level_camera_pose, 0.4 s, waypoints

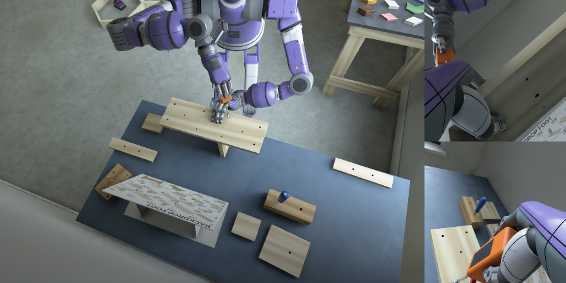R -20 805 569, 7 100 -3, 39 -6 -92, 35, tips 12 22 124, 22 71 125, 5 73 126, -13 73 122. L -65 1021 555, -37 3 -93, 21 98 -6, 12, tips 15 -32 125, 21 -61 125, 3 -58 125, -13 -55 121. Base. Camera 1194, -7 91 41, 100 8 0
R495701392507600497539494408035t500500500i500500500m500500500r500500500 L484755389463503407521598494012t500500500i500500500m500500500r500500500 B500500500

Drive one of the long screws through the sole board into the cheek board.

R495702392507600497539494408020t509550474i498467487m500480493r500499500 L484755389463502407521597494000t503447465i499531484m502513494r501510495
